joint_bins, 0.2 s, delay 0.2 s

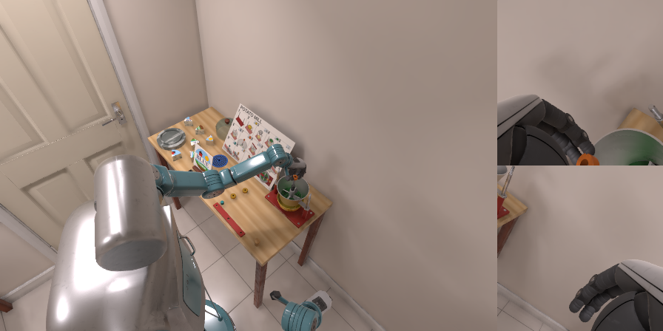R joints 42 39 -41 120 40 -86 35, 458 -164 290, -2 2 -100, 95 32 -2, 40, tips 16 20 124, 24 75 125, 7 75 125. L joints 42 19 -5 73 8 -75 14, 615 369 240, 2 3 -100, -96 -28 -3, 14, tips 14 -33 123, 24 -61 124, 6 -63 125. Torso joints 454. Base. Camera 211 -335 1211, 17 64 -75, 97 -25 0

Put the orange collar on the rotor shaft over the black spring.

128 128 128 128 128 128 128 107 128 128 128 128 128 128 128 128 128 127 128 128 126 128 131 128 0 128 131 129 128 127 129 128 127 129 128 128 128 128
